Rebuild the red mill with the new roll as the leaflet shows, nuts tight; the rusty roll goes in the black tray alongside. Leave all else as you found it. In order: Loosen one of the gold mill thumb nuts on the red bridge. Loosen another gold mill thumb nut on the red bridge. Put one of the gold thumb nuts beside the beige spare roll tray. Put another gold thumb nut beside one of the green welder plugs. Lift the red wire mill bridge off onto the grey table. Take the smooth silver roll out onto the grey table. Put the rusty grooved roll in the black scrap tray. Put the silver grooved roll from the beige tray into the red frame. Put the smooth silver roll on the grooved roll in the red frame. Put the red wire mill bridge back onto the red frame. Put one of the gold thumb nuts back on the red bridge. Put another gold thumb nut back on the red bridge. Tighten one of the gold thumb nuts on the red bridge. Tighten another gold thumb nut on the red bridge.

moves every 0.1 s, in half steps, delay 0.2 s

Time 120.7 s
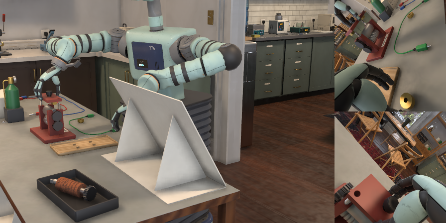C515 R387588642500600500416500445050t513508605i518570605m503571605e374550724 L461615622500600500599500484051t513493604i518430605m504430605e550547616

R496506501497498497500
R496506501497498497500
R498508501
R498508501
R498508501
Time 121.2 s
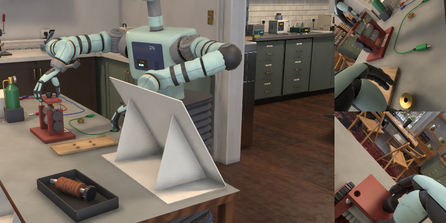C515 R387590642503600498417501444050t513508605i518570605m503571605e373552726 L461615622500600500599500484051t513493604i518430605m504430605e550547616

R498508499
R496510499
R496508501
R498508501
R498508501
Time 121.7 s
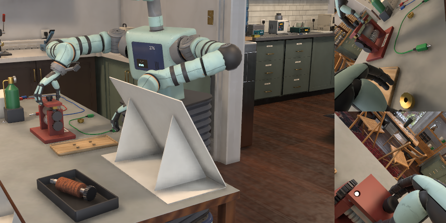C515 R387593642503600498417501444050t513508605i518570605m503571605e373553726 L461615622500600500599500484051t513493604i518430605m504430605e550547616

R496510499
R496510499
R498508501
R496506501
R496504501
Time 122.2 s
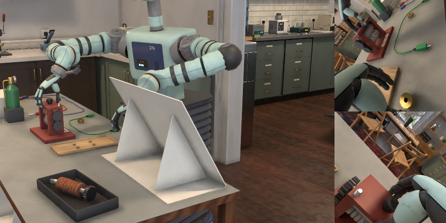C515 R387596642503600498417502444050t513508605i518570605m503571605e373555726 L461615622500600500599500484051t513493604i518430605m504430605e550547616

hold
hold
R496498499
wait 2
Rt502537490m501487498
R498502501t500523496i499485498m501492499
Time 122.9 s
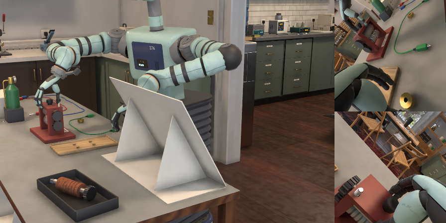C515 R387596642503600498417501444050t513508605i518570605m503571605e373556726 L461615622500600500599500484051t513493604i518430605m504430605e550547616

R498504501500504500500t500504500i500497500m500499500
R496504501500506500500t500499500i500501500m499501500
R496504501502506499500t500499500i500501500m499501500
R496502501501506498500t501499500i500502500m500502500
R498502501499506498500t501498500i500502500m500502500
R498492499500504500500t501492499i500507500m500507500
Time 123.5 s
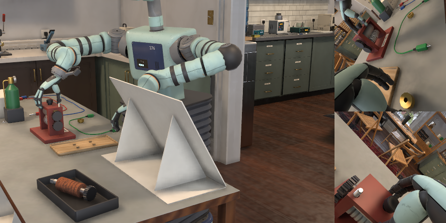C515 R387597642503600498415501447055t512505604i518572605m503573605e373555726 L461615622500600500599500484051t513493604i518430605m504430605e550547616

R498466499500498500500t500495500i500505500m500506500
R499446504500492500500t500498500i500502500m500503500
R504440515500484500500t500502500i500498500m500499500
R510450530500476500500m500497500
R519474551500470500500
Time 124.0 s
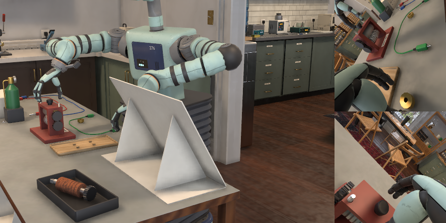C515 R387588643503600498416501446066t513500604i518578605m503579605e373551726 L461615622500600500599500484051t513493604i518430605m504430605e550547616

R525494566500464500500
R529502571502462499500
R529502571502464499500
R531502571502464499500
R529504571502462499500
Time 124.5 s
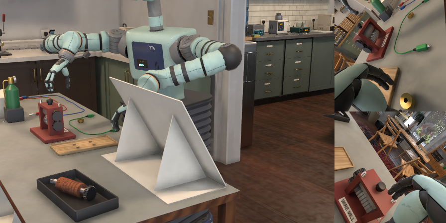C515 R394583659502600498437500422062t513502604i518576605m503576605e366549740 L461615622500600500599500484051t513493604i518430605m504430605e550547616

R528506569502462499500
R527510563501462498500
R520518555501462498500e496518542
R513528544502464499500e499526535
R508538529502464499500
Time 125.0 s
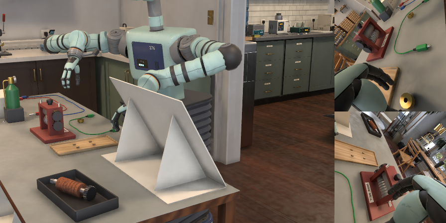C515 R403584677501600499468499405062t513502604i518576605m503576605e362551758 L461615622500600500599500484051t513493604i518430605m504430605e550547616

R503548518502462499500
R505562517502462499500
R505570517500464500500
R504574514500464500500
R502576508500464500500
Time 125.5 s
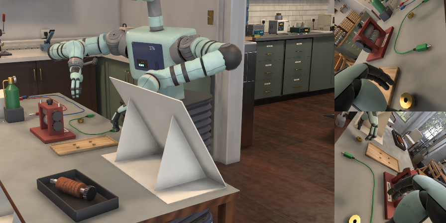C515 R406597685501600500502500400062t513502604i518576605m503576605e363561769 L461615622500600500599500484051t513493604i518430605m504430605e550547616

R499574504500466500500
R496560501500472500500
R496532501
R496508501500496500500
hold
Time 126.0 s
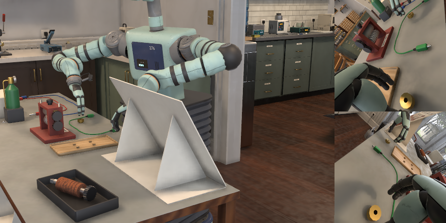C515 R407614686500600500532500405061t513502604i518576605m503576605e366573774 L461615622500600500599500484051t513493604i518430605m504430605e550547616

hold
R496524499t500506500i500495500m500495500 L497524505t500495500i500504500m500504500
R496546499t500507500i500494500 L498546507t500494500i500505500m500505500
R496542499t500507500i500494500m500495500 L497542505t500494500i500505500m500505500
R498528499t500506500i500495500m500495500 L496528501t500495500i500505500m500505500
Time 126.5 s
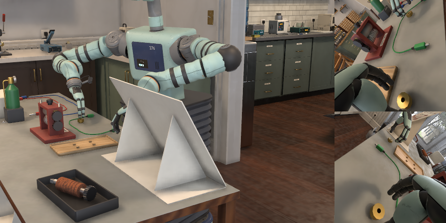C515 R407617686500600500532500405059t513503604i518575605m503575605e366574775 L461616622500600500599500484049t513492604i518430605m504430605e550549616

R498516501t500505500i500494500m500495500 L498514501t500496500i500505500m500505500
R496506501t500504500i500495500m500495500 Lt500496500i500505500m500505500
Rt500504500i500495500m500495500 Lt500497500i500505500m500505500
Rt500504500i500495500m500495500 Lt500496500i500505500m500505500
Ri500495500m500495500 Li500505500m500505500
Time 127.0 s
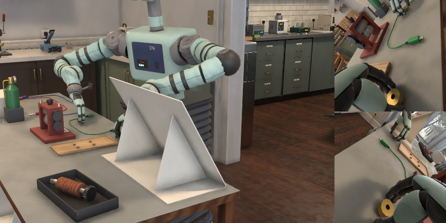C515 R407623686500600500532500405041t513512604i518565605m503567605e368578775 L461623623500600500599500484033t513484604i518438605m504438605e549552615

Rt499504500i500496500m500495500 Lt500496500i500505500m500505500
Ri500496500m500495500 Lt500496500i500506500m500505500
Rt500504500i500496500m500495500 Lt500499500i500501500m500501500
Rt500504500i500496500m500495500 Lt500494499i500504499m500501499
Rt500504500i500495500m500495500 Lt500489497i499506497m500503498
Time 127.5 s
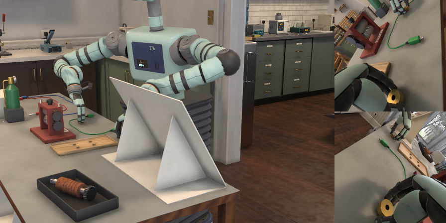C515 R407623686500600500532500405028t512518604i518558605m503558605e368578775 L461623623500600500599500484023t513481605i518445606m504445606e549552615

Rt500501500i500501500m500495500 Lt501486496i499508497m500504498
Rt500501500i500499500m500499500 Lt501489498i500506498m500503499
Rt501507499i500496499m501499499 Lt501491498m500504499
Rt501511497i500493498m501498498
Rt501509498i500495499
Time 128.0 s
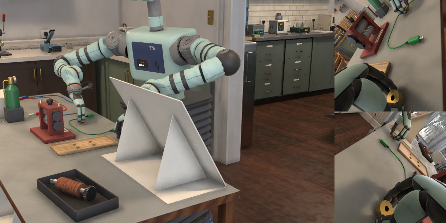C515 R407623686500600500532500405024t513519605i518556605m503554606e368578775 L461623623500600500599500484022t513479604i518446605m503445605e549552615

Rt500509498i499495499m500497499 Li499506499
hold
Ri499494498
Rt501509498m500496499
R498498499 L496498501
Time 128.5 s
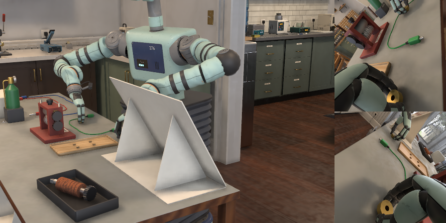C515 R407623686500600500532500405022t513521604i517556605m503555605e368578775 L461623623500600500599500484021t513479604i518446605m503445605e549552615

R498470499500490500500t501510498 L496476501500488500500
R496438501500480500500 L498448499500474500500
R496414501500474500500t501511497i500493498e482446480 L498434501500466500500
R496402499500470500500t501512497i500492498m500496498 L497430503502464499500t500489498i499507498m500505499
R491398496501466498500 L496428501502464499500t500487497i499508497m500505498
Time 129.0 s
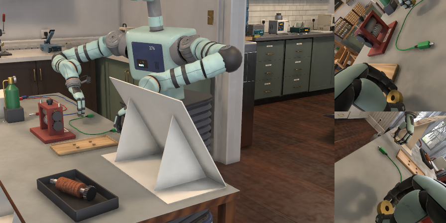C515 R407614686500600500541500409022t513521604i517555605m503555605e366573774 L461615622500600500600500497021t513479604i518446605m503445605e551549616

R485400489501464498500 L496430499499464498500i500509497
R475414475502464499500 L492434500499462498500m501505498
R463432460500464500500 L488438501500462500500i500508498
R450454443499464498500 L480444503500464500500
R439476431500464500500 L472450505502464499500
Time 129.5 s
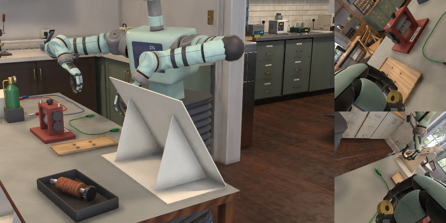C515 R404590683500600500565501424021t513521604i518555605m503554605e362558767 L461598623500600500596500529021t513479604i518447605m503445605e552540617

R432490423500464500500 L460458506502464499500
R429498419501466502500 L447464510500464500500
R427502418501468502500 L431474512500462500500
R429504419499468502500 L419486515500462500500
R445520438499476502500 L409494517500464500500
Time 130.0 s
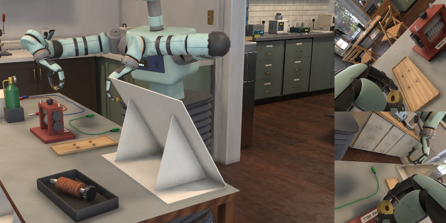C515 R389583664501600501587500451021t513521604i518555605m503554605e365556744 L453585624500600500580500560021t513479604i518447605m504445605e539536614

R463536460499484504500 L406498518500464500500t502486497
R478528479 L402500519498462501500
L402500519498462501500
R494504500501500502500 L402500519498464501500
L403500517500464500500
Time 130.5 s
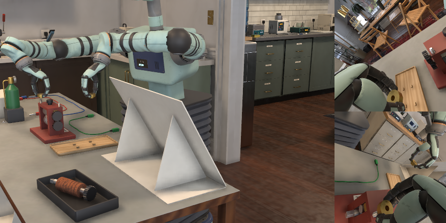C515 R377587650501600500595499470021t513521604i518555605m503554605e376554722 L429583628500600500554499584021t513479604i518447605m504445605e506534615

R498502499 L403502515501464502500
L407506514499464502500
L427520513499472502500
L451534509501482502500
L474528503
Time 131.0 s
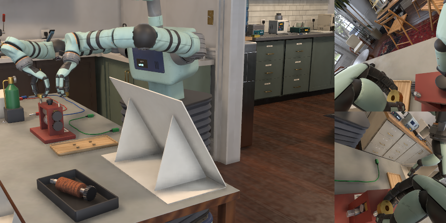C515 R377588650500600500595500470021t513521604i518555605m503554605e376554722 L402583633501600500520500598021t513479605i518447605m504445605e476532631

L489514499
Lt501489497i499506498
Lt501491498i499505499m500504499
hold
hold
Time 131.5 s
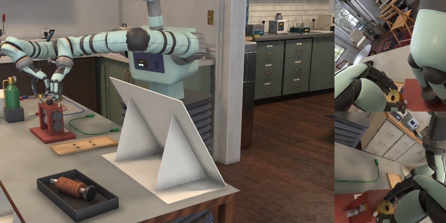C515 R377588650500600500595500470021t513521604i518555605m503554605e376554722 L398587634500600500514500599021t513479605i518446605m504445605e470535636

Li499506498
L495502497
hold
hold
hold
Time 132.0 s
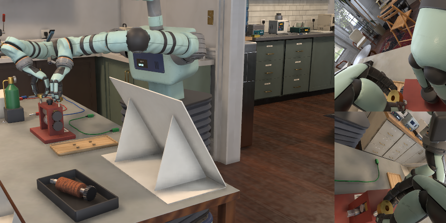C515 R377588650500600500595500470021t513521604i518555605m503554605e376554722 L397588634500600500515500599021t514479605i517446605m503445606e470535636

R496504499
R496506499 L496502499
R496506499 L494504500
R496506499 L494506500t499491497
R496508499t500512497 L496508499
R496510499 L496510499
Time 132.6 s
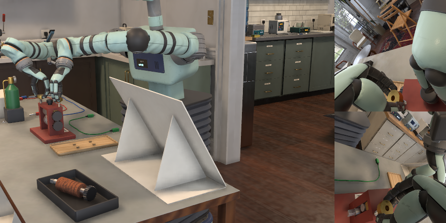C515 R377589650500600500595500470021t513521604i518555605m503554605e376554722 L397588634500600500515500599021t514479605i517446605m503445606e470535636

R498510499 L496510499
R498510499 L496510501
R496512499 L496512501
R496510499 L496510499
R498506499 L496506499
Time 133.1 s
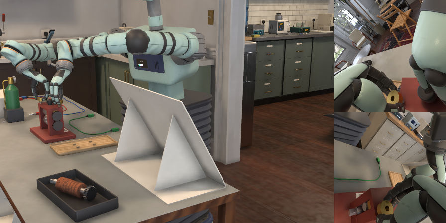C515 R377591650500600500595500470021t512521604i518555605m503555605e376555722 L397590634500600500515500599021t513480604i517446605m503445606e469537636

hold
hold
R495502497500506500500t501515496i499491497m501496499 L500502500500504500500t501488498i500506498m500505498
R493502498500518500500t502523492i499486495m501493498 L502502501500516500500t502483496i500510497m501507497
R494502500500552500500t502524492i499485495 L501502502499552498500t501480494i499513496m501508497
R494502500500588500500t502524491i499483494m500491497 L500502500499588498500t500479493i499515495m501509496
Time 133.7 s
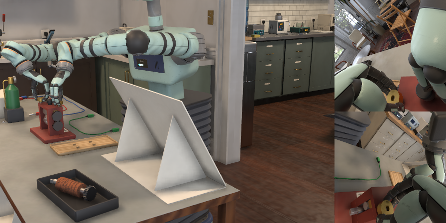C515 R377592650500600500595500469021t512521604i518555605m503554605e376556722 L397591634500600500515500599021t513480604i517446605m503445606e470537635

R494502500500604500500t502524492 L500502500502604499500
R496502499498606499500t502521493i499485495 L499504498502606499500t497483495i499514496m500508497
R496502499498606499500t501517495i499487496m501493498 L499504496500608500500t497486496i499512496m500507497
R494502500498606499500t501513496i499490497m501495498 L499502496500608500500t496488497i499510497m500506498
R494504500498608499500t500510498i500492498m501496499 L499502496501606502500t496492498i499508498m500505498
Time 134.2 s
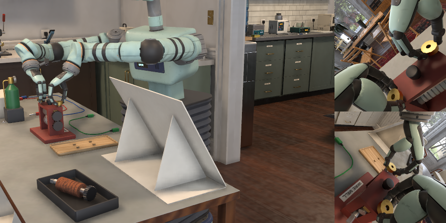C515 R377591650499600501546501411020t513522604i518555605m503554605e366558741 L398591634501600500579499561020t516477604i518445606m504445605e484545623

R496504501500608500500t500507499i500494499m500497499 L497502495501606502500t496495499i499506499m500504499
R496502501500606500500t500505499i500495499m500497499 L497502495500608500500t497496499i499505499
R496504499498606501500i499495499m500497499 L495504495502606499500
R496504499500608500500t501504499i499496499 L495504497502606499500t498497499i499505498m500502499
R496502501501600502500t502506499i499494499m500496499 L495502497500600500500
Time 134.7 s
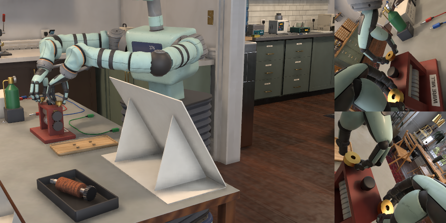C515 R377591650501600501450501413022t512522604i519556606m503556606e365549742 L398591634500600499594499466022t513479604i518444606m503445605e488555621

R496502501501562502500t502510498i499492498m500495499 L495502497501564502500t498495499i500507498m501502499
Rt502516495i499488496m500493497 Lt499489497i500510497m501504498
Rt502516496m500494498 L496502499t500481494i499515495m501507497
Rt501513497i499491497m501495498 Lt501476492i499518494m500509497
Rt501509498i499493498m501496499 Lt501482495i499514496m500506498
